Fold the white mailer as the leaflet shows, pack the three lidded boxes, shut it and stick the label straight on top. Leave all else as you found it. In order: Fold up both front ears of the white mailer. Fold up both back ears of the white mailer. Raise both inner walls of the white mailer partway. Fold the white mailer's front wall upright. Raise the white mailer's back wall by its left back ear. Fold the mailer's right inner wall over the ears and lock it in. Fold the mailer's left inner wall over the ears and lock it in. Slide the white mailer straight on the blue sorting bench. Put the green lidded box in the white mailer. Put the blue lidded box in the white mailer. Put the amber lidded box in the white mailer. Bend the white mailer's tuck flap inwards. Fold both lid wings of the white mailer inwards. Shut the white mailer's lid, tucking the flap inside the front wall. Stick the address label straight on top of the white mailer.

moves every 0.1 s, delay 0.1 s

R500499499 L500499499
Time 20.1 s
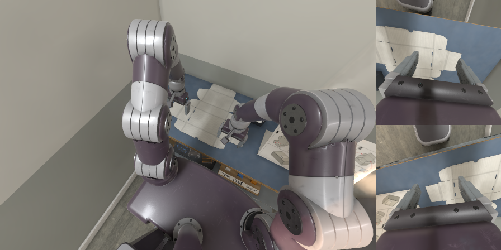C560 R549662324500600500414500551094e553548283 L488658369500600499414500551094e482545328 E531560

E490499
E466495
L501499498 E433491
E401486
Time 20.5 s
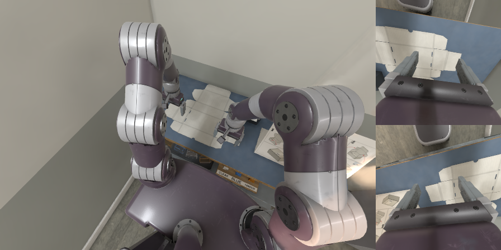C559 R542662328500600499410500544094e549548287 L478658368500600499411501545094e475545326 E527559

E379484
E371483
E380484
E405487
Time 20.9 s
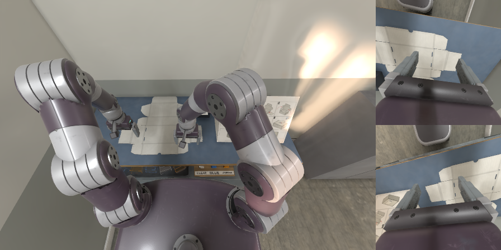C555 R492663336500600500400500495094e518549303 L417659339501600499400501496094e434546301 E498555

E441492
hold
hold
hold
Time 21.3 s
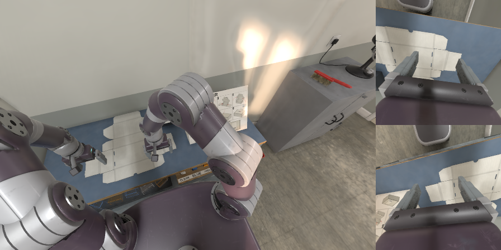C553 R466663330501600500405500469094e499550305 L392660313501600499405501470094e419547281 E482553

hold
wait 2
R514500514500500500480 L512502509500500500480
R526501529500500500461 L522505519501500501461
R532501536 L527505524
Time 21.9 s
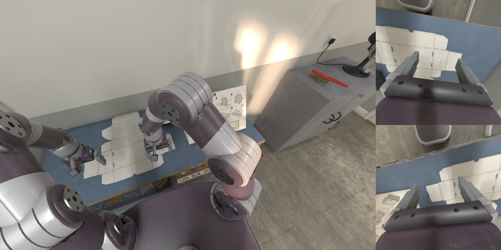C553 R469664334501600500405500469079e502550309 L395661316501600499405501469061e421548284 E482553

R532501536501501501471 L528505525501500500480
R531501535 L526505524
R528500531 L524505521
R518500519 L515503513
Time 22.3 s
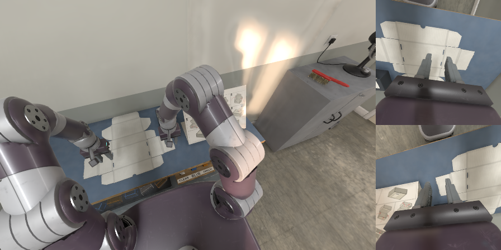C553 R480664347499600499405499469035e506551315 L404663324500600499405500469035e424549288 E482553

hold
R501499500 L501499499
hold
hold
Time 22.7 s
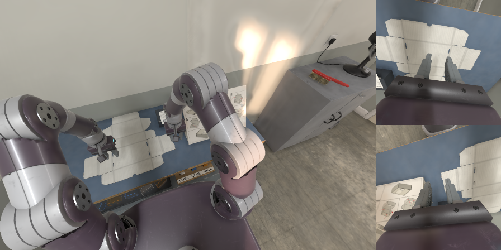C553 R484665352499600500405499469035e509552317 L408664328500600500405500469035e426550290 E482553

L501499500
hold
R501499499 L502498500
hold
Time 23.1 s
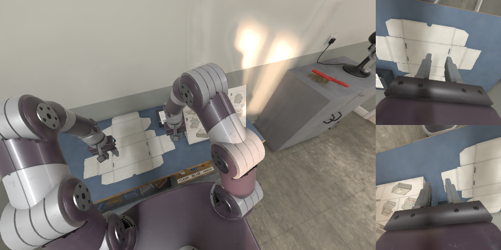C553 R484665352500600500405500469035e509552317 L408664328500600500405500469035e426550291 E482553

hold
R501499499
hold
B501504501
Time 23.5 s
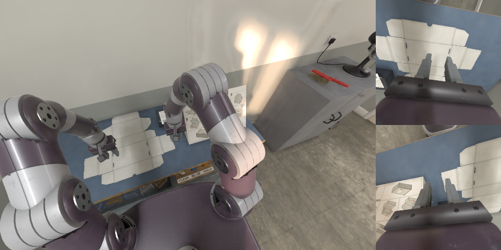C553 R484664352500600500405500469035e509551317 L408664328500600500405500469035e426550291 E482553

B502516503
B504531506
B506544509
B507551511
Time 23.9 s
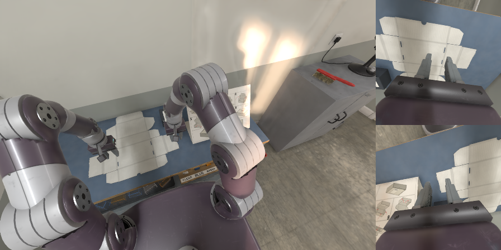C553 R483664352499600500405499469035e508551317 L407664328500600500405500469035e425550291 E482553

B506550510
B506543509
L506497499 B504532507
B502515503
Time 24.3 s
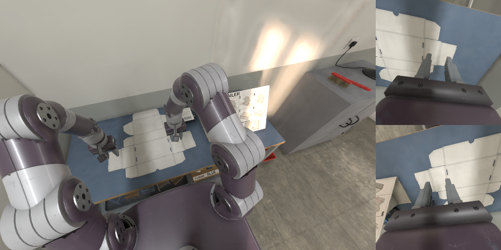C553 R486664353500600500405500469035e513551318 L409664328501600500405501469035e430550291 E482553

hold
hold
hold
hold
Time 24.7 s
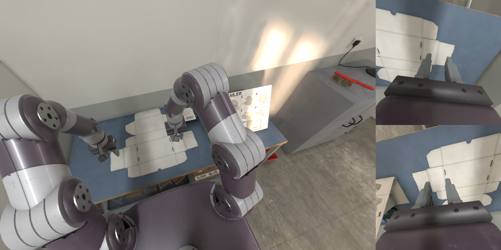C553 R484664352499600500405499470035e508551317 L408664328500600500405500469035e425550290 E482553

L497500498500500500500
hold
hold
hold
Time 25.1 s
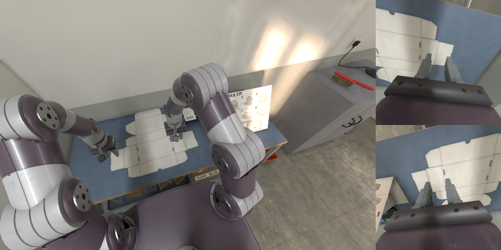C553 R485664352500600500405500469035e509551317 L408664328500600500405500469035e426550291 E482553

R505518497500500502509 L507518498501500499509
R507537495499500503518 L512537496501500497518
R509545494498500504500 L514545496501500496500
R509544495499499504507 L514544496502500496507
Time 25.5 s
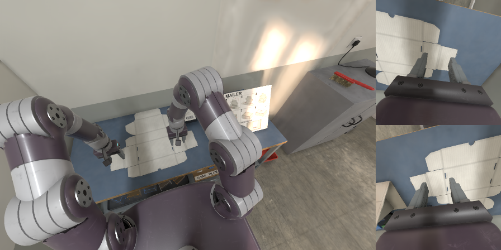C553 R486675351497600499405497469053e507556322 L411674327503600501405503469053e424554295 E482553

R509543494500499504500 L514544495502500497500
R510543493500500503500 L514544494502500497500
R510543493500500502500 L515544494
R509541494 L514541495
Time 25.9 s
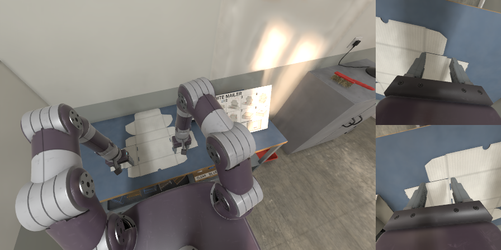C553 R490694349492600497405492469060e506569330 L417694325508600502405508469060e422568303 E482553

R506525496 L508525497
L503508498
hold
hold
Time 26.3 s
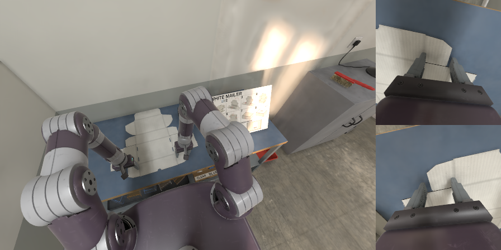C553 R492703347492600497405491469060e506579332 L420703324508600503405508469060e422578306 E482553

hold
hold
hold
L500500499
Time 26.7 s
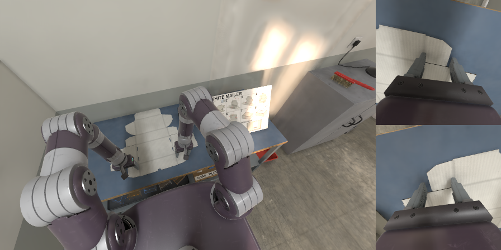C553 R492703348492600497405491469060e506579332 L420703324508600503405509469060e422578306 E482553

hold
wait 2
R499504499 L500502500
R498507499500501500500 L499505500
R499506499 L499506499
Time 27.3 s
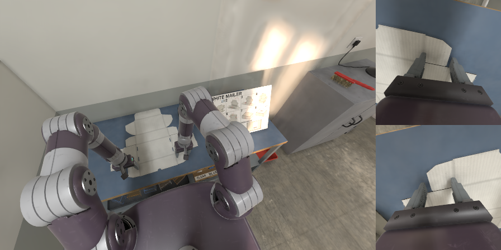C553 R491704348492600497405491469060e506579333 L420704324508600503405509469060e422579306 E482553

R500504500 L500504499
R500504500 L501503499500499500500
R500504499 L501503499
L501503499
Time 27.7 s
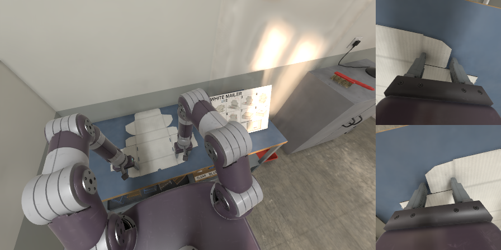C553 R491706348492600497405492470060e505581333 L420706325508600503405509469060e422581307 E482553

hold
R500504499
hold
hold
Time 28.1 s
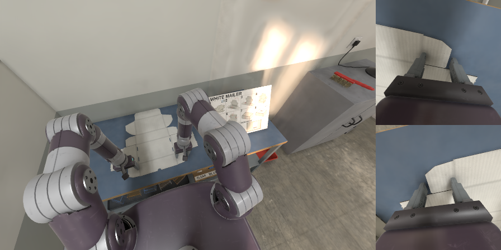C553 R491706348493600498405492469060e504581334 L419706325507600503405508469059e422581308 E482553

R496502498 L505501501
R491501496 L509500502
R487500494 L505500500
R486500494 L496499497
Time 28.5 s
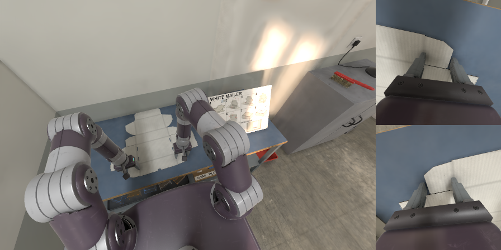C553 R490706347493600498405493469061e503581333 L421706325507600502405507469061e423581308 E482553

R485500494 L492499494
R484500494 L490499494
R483500494 L490499494
R484500495 L491500494
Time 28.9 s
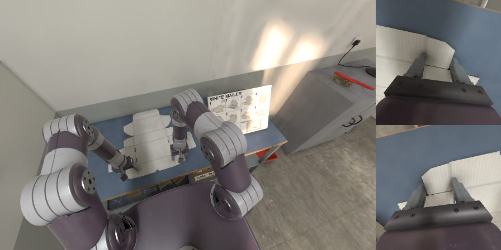C553 R485706344494600498405493469063e498581331 L417706323507600503405508469061e419581306 E482553

R485499495 L491500494
R485500495 L492500494
R487500497
R490499498 L502499499
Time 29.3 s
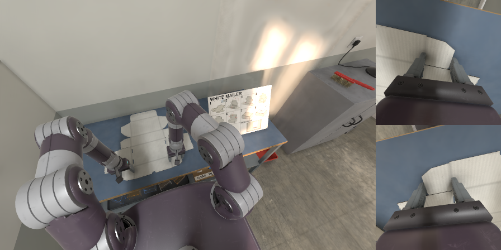C553 R481706342494600498405493469063e496581330 L413706321507600503405508469061e417581304 E482553

R492497500 L503497500
R494493501499500503506 L504493500
R494487501 L506488500
R493483499500500502500 L507484501
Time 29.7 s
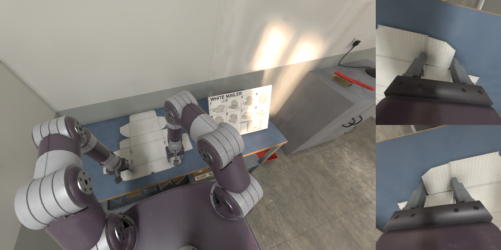C553 R481705341493600498405493469064e496580329 L413705320507600503405507469063e417579304 E482553

R490480498 L510481501500500498506
R487479497 L514481503
R483481496 L517482504
R480483495 L520484506
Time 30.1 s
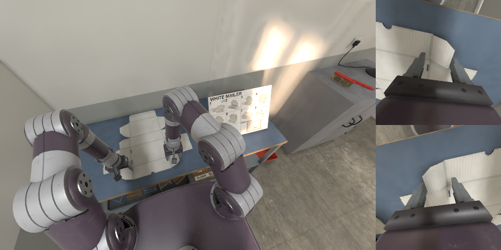C553 R478697341493600498405493469063e495573327 L415697321506600503405507469062e420572303 E482553

R476487494499500503500 L524488507501500496500
R472490493499500504504 L527492508501500495504
R471496493498500508500 L527497508502500493500
R472501493497500511490 L526502508503500490490
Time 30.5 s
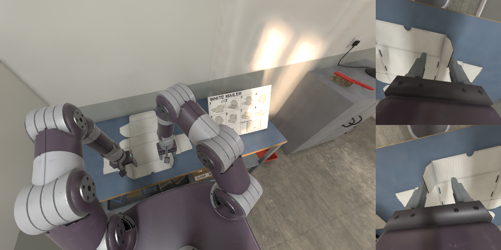C553 R469691339493600498405492469060e491568323 L423690324507600503405508469056e426566303 E482553

R476508494496499513500 L523508506503500487494
R479512495495499514492 L519511505504500485495
R485516497497500513500 L514515504504500487500
R489514499498500512493 L510514504504500489490
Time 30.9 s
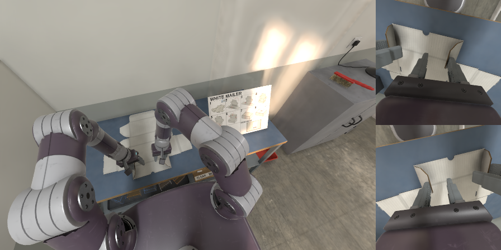C553 R460692335478597492408476470041e493573321 L433692327523597507408524470045e428571301 E482553

R495514498498500510500 L507514501504500491500
R498514499498500508500 L504514500503500493500
R499513499499500506500 L502514500502500495500
R501511500499500504500 L500512500501500497500
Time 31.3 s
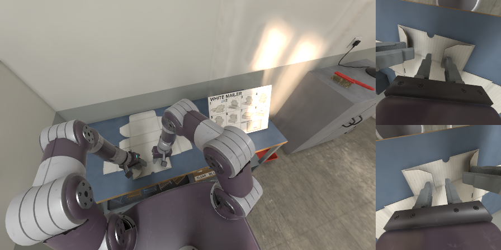C553 R457699334465593488412463471034e497582321 L436699328536593511412538471035e424580300 E482553

R502506500 L499506499
L500501498501500500497
L501501499
hold
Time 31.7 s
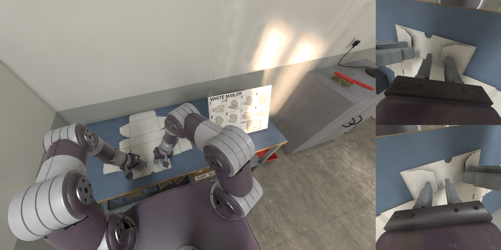C553 R457702335461591487413459472034e498586321 L436702328538591513413540472032e423583300 E482553

hold
hold
R505487501502500496500 L496486498498499504503
R512472503503500491506 L490471496497499509508
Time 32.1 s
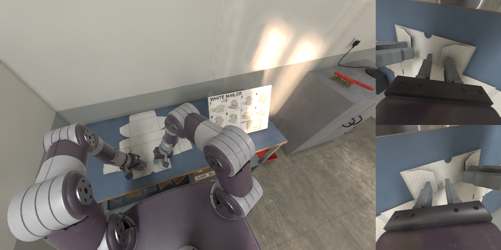C553 R457701335462592488413460472034e498586321 L436701328538592512413539471031e423583300 E482553

R521465505504500487500 L481465493496500513500
R528466509504500486511 L473466492495500514506
R525480524503500489500 L467479506496500511500
R518494540502500492517 L463493522497500507506
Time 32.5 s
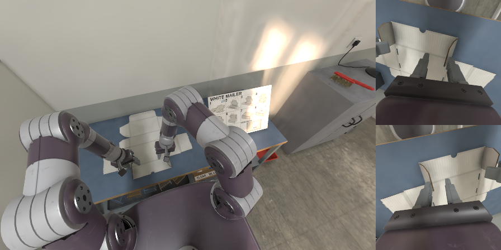C553 R466688339478597493407477470034e497570321 L426688326521598507407522469045e425568298 E482553

R513504548502500494500 L462504532498500505500
R509508549502500495506 L465508535498500505505
R505513546502500495500 L471512535499500505500
R501517545502501495500 L475516536499500506503
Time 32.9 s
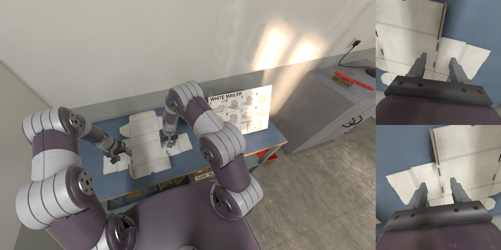C553 R470690358486599495406485469057e499572330 L411690339514599504406515469056e419571303 E482553

R498519544502501496500 L478519538
R496520545502500497500 L478520540500500503500
R495521545 L478521539
R497520541502500500503 L480519536501500502500
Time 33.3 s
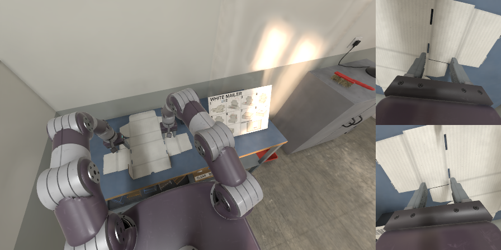C553 R469699378492600496405491469057e498587340 L401699356510600502405510469059e415586312 E482553

R499512525 L488511522
L497503507
R501498500
hold
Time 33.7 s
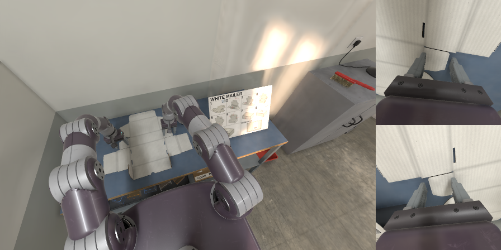C553 R468703386491600497405491469060e499598344 L397703363509600502405509469059e414598316 E482553

hold
hold
hold
hold
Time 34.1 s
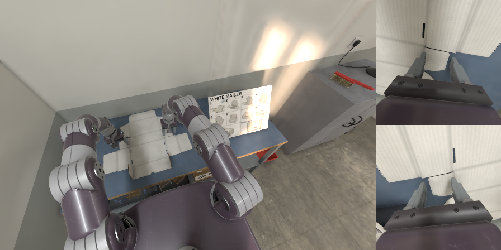C553 R468703387491600497405491469060e499598344 L396703363508600502405509469059e414598316 E482553

hold
hold
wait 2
R500499499 L501498499
hold
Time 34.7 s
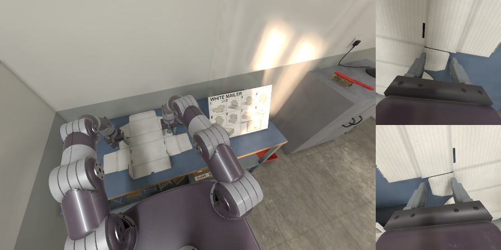C553 R468703387491600497405491469060e498598344 L396703363508600503405509469059e414598316 E482553

hold
hold
R500502500 L500503500
R499506501 L500506501
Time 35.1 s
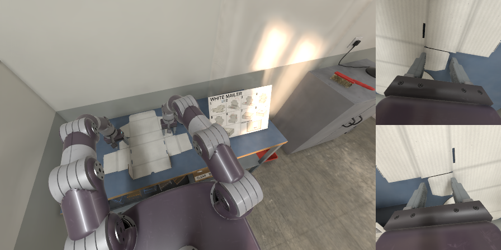C553 R467704387491600497405491469060e498599344 L396704364508600503405509469059e414598316 E482553

R499507501 L501507501
R498505500 L502505501
R496502498500501500500 L505502501
R494500497 L507500501
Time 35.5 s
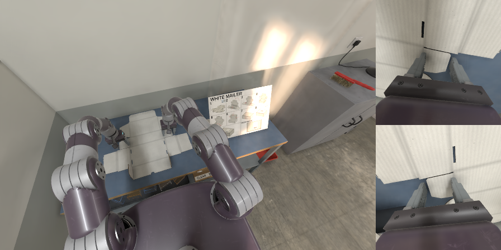C553 R467706387492600497405491469061e498601344 L397706364508600503405509469059e414600317 E482553

R494500497500500500500 L507499501
R495499497 L507499501
R495496497 L506496501
R496492498 L505492500
